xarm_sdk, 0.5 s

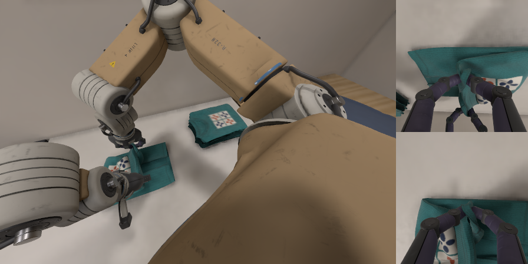R 456 -148 66, 40 -3 -91, -55 -81 -22, 2, tips 0 1 145, 0 19 145. L 318 -78 65, 30 -28 -91, 56 83 -6, 1, tips 0 9 145, 0 -8 145. Base. Head -54 49. Camera 73 -64 495, 38 -53 -76, -81 -58 0
right.set_servo_cartesian([456.4, -147.7, 65.8, -166.6, -19.9, -39.1])
right.set_gripper_position(11)
right.move_thumb(0.0, 1.2, 144.5)
right.move_index(0.0, 19.4, 144.8)
left.set_servo_cartesian([317.7, -77.9, 65.3, -176.0, 24.0, 147.5])
left.set_gripper_position(5)
left.move_thumb(0.0, 9.5, 145.5)
left.move_index(0.0, -7.8, 145.2)
base.move(0.0, 0.0, 0.0)
head.move(-54.4, 49.4)

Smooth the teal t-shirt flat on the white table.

right.set_servo_cartesian([449.7, -156.5, 59.9, -163.3, -19.8, -40.2])
right.set_gripper_position(0)
right.move_thumb(0.0, 11.0, 139.3)
right.move_index(0.0, 5.4, 139.8)
left.set_servo_cartesian([309.9, -88.1, 59.4, -175.9, 24.0, 147.5])
left.set_gripper_position(0)
left.move_thumb(0.0, -1.8, 140.3)
left.move_index(0.0, 7.5, 137.9)
base.move(-0.1, -0.2, 0.0)
